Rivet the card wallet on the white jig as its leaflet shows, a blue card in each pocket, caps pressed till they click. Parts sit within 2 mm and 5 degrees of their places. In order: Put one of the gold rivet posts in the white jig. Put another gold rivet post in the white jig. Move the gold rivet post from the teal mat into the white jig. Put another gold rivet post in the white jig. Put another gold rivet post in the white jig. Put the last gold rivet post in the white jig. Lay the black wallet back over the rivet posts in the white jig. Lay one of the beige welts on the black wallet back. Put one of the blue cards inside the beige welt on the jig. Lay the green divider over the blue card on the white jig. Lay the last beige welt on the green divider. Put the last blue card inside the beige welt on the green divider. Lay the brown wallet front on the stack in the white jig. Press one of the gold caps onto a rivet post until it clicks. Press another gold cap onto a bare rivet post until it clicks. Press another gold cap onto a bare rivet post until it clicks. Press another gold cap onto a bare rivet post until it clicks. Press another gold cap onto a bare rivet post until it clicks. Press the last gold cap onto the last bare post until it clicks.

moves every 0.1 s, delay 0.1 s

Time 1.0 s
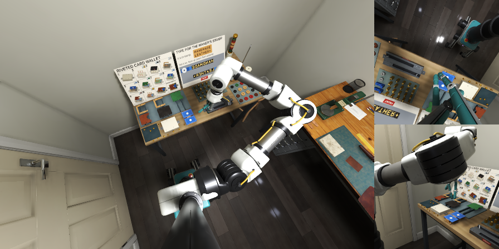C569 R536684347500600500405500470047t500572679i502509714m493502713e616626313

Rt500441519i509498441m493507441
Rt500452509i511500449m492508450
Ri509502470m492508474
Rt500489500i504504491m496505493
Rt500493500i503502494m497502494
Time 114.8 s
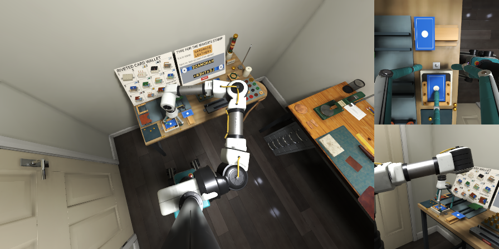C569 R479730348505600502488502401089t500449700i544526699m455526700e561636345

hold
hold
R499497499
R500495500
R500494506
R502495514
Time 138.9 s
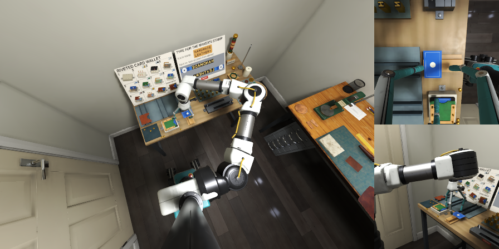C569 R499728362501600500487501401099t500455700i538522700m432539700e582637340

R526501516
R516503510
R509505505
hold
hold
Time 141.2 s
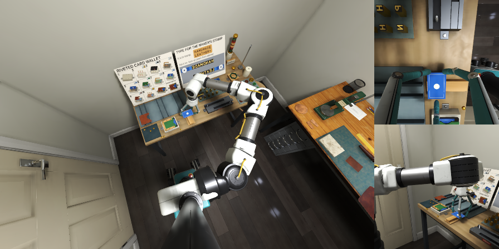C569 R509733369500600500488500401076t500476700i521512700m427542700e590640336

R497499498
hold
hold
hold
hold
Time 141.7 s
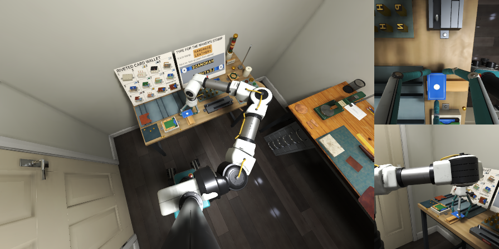C569 R509733369501600501488501401076t500476700i521512700m427542700e589640337

Rm508496501
hold
Rm507496500
Rm508495500
Rt500499499i500502499m509494500
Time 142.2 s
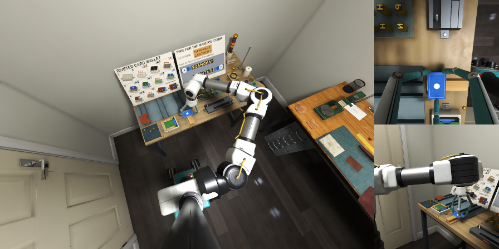C569 R509733369501600501488501401073t500476700i521512700m431540700e589640337

Ri499502499m511493501
Ri499503499m513492501
Rm514492501
Rt500500501i498503501m514492501
hold
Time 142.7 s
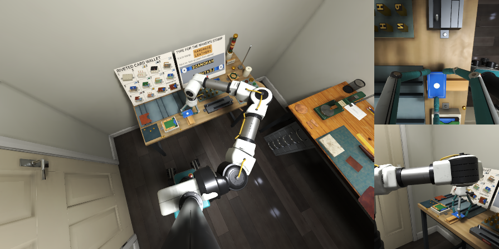C569 R509733369501600500488501401069t500475699i522512699m438536699e589640337

hold
Rt500502500i497500500m503499500
Rt500504499i495499499m505498500
R500499498t500505499i494499499m506498501
R499493498t500505499i493499499m508496501
R498487497i492499498m510495501
R489480492t500502499i492500498m513493501
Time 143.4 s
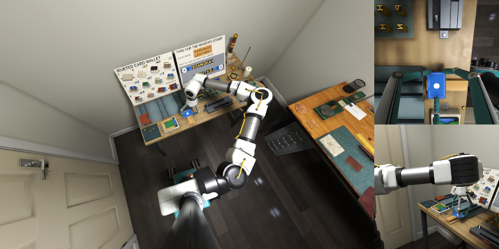C569 R509732369501600500488501401067t500477699i522512700m437536699e589640337

R479479485
R466484476
R457491469499500500500
R452496466e466495512
R453499466e465495511
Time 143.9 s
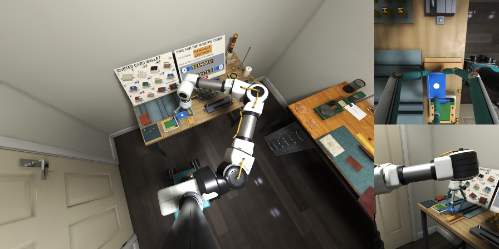C569 R497726360501600500488500401067t500477699i521512700m437536699e582637339

R457499469500500501500
R463500472
R470502478
R478506483
R486508490
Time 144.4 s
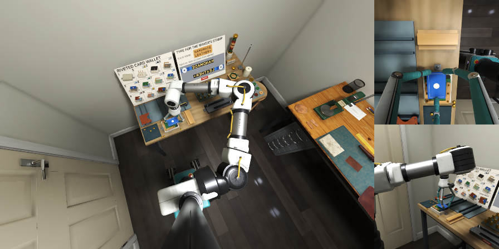C569 R480726349500600500488500401067t500477699i521512700m437536699e568635344

R493508494
R498505498
hold
hold
hold
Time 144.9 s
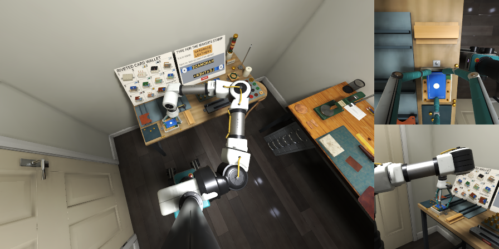C569 R478729347500600500488500401067t500477699i521512700m437536699e565637345

hold
R500500498500502500500
R500502497500503499500
R500503497500503499500
R499503498
hold
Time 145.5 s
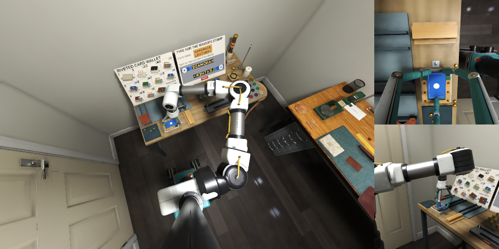C569 R478730347501600500485500401067t500477699i521512700m437536699e564637345

R499500499501501500500
hold
hold
hold
hold
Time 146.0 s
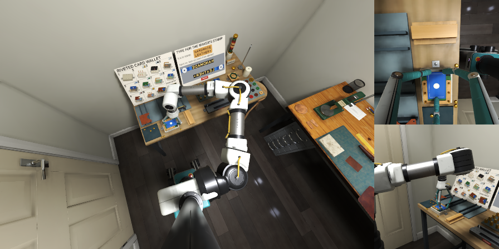C569 R478731347501600501484501401067t500477699i521512700m437536699e564637345

Rt500497501i500501500m496502500
Rt500496502m495503500
Rt500495502i499502500m493504500
Rt500499500i500501500
Rt500502499i500499500m498501500
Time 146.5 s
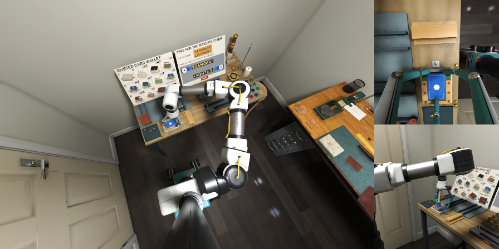C569 R478731347501600501484501401074t500473701i521513700m431539699e564637345

Rm503499500
Ri500499500m507496500
Rm508496500
Rm508496500
Rm505497500
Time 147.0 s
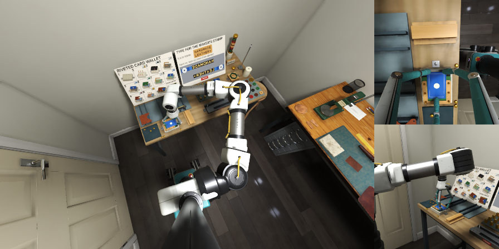C569 R478731347501600500484501401069t500475700i522512700m437536699e564637345

Rt500501500m503498500
Ri498502499m501499500
Rt500502499i497502499m499500501
Rt500503499i497503499m498501502
Rt500501499i497501499m498501502
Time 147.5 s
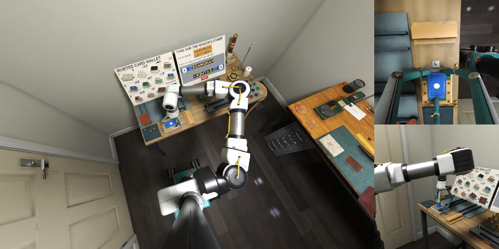C569 R478731347501600501484501401069t500476700i521513699m436536699e564637345

Rt500499500i498500500m498501501
Ri500497501m499501500
Rt500499501i501497501m500501499
R500500500499500502500i502499501m501500498
R499500501498500504500i501500500m500501497
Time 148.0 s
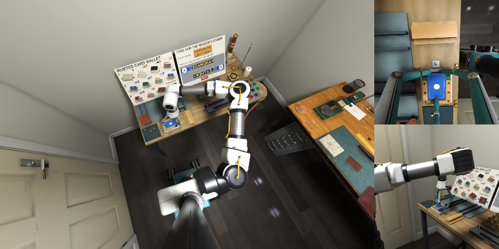C569 R478731347500600500484500401070t500476699i520511700m434538700e564637345

R499499500m501500498
R497499499499500502500m500500501
R496498498
R496499498
R497499498m500500501
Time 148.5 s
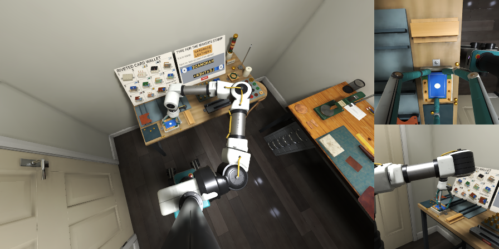C569 R477731347496600498484498401070t500476700i521512700m435538699e566639344

R498499498
hold
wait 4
R500498499
R500496499
R499495499
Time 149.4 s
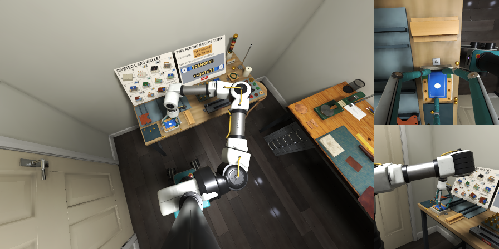C569 R477731347496600498484498401070t500476700i521512700m434538700e566639345

R499495499
hold
hold
hold
R499497498501499497500t500484500i514508500m531482500
R499496498503497494500t500479500i519511500m526485500
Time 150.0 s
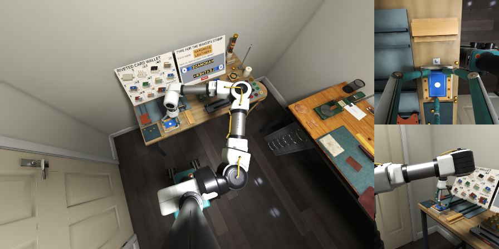C569 R477729347496600498484498401070t500476700i521512700m434538700e566638344

R500496499504497493500t500477500i521512500m515491499
R501497499503497493500t500487500
hold
hold
hold
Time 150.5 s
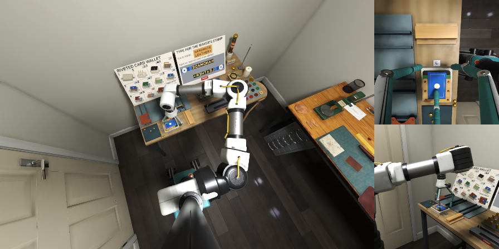C569 R478728347505600502488502401088t500449700i544525700m456525700e560635345

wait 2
R501500499
R502501499
R502503499
R501503499
hold
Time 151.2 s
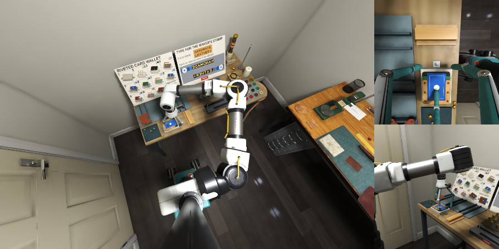C569 R478729347505600502488503401089t500449700i544525700m456525700e561636345

hold
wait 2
R500499500
hold
hold
R500498499
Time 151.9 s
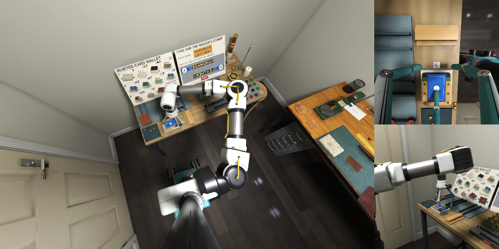C569 R479730348505600502488502401089t500449700i544525700m456525699e561636345

Rm499500500
R500496499
R499495499
hold
hold
hold
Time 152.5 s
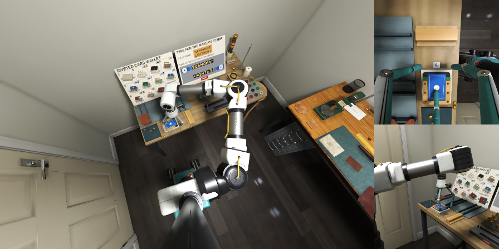C569 R479729348505600502488503401089t500449700i544525700m455525699e561635345

R500497498
R499495499
R494496500e496497500
R486498501
R474499503
R463499506500500501500
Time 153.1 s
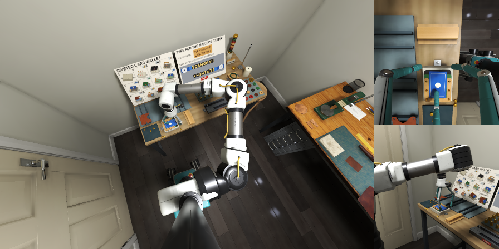C569 R476728348505600502488502401089t500449700i544525700m455525699e559634345

R453499508
R446499509500500502500
R442499509500500502500
R440499510500500503500
R442499510
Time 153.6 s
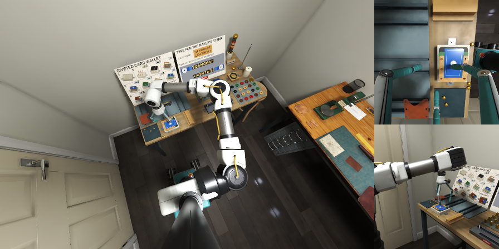C569 R454728352504600501488501401089t500449700i544525700m455525699e541637346

R445499509500500503500
R451499508
R457499507500500502500
R465501505
R473503504
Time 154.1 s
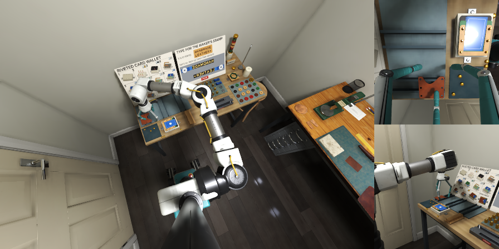C569 R432728357501600500488500401089t500449700i544525700m455525699e520641342

R483505502
R491507500
hold
R499502499500500501500
hold
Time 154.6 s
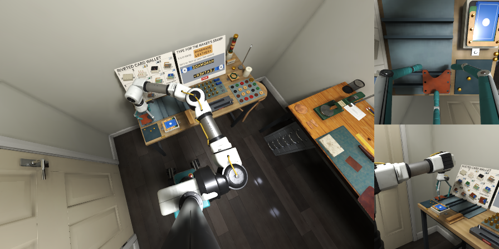C569 R427730358501600500488500401089t500449700i544525700m455525699e513644340

hold
Rt500511500i491495500m488507500
Rm484510500
Rm486509500
Rm490506500
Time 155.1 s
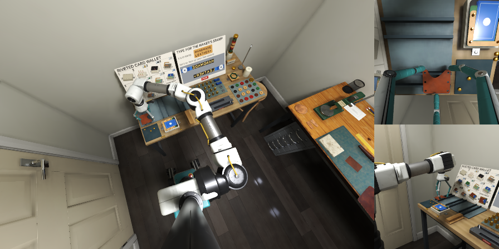C569 R427730358500600500488500401087t500459700i536521700m443533700e514644340

Rm493504500
hold
hold
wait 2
R499505498
R499510498
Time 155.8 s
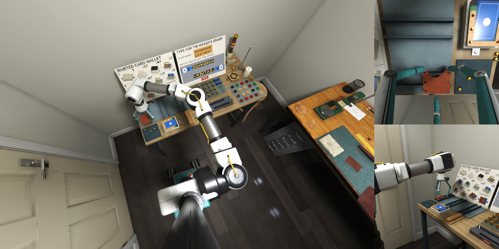C569 R427730358500600500488500401092t500460700i535520700m434538700e513644340

R499512498
R499510499
hold
hold
hold
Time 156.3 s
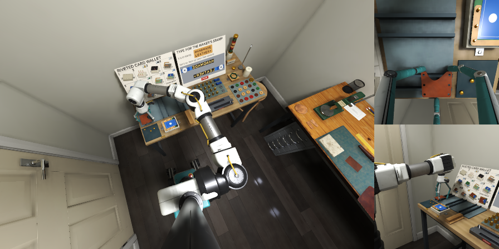C569 R426735358500600500488500401092t500460700i535520700m434538700e513647340

hold
Rm504497501
hold
hold
Rm502499500
hold
hold
Rm502500500
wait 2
Rm502499500
Ri499500499m502498500
hold
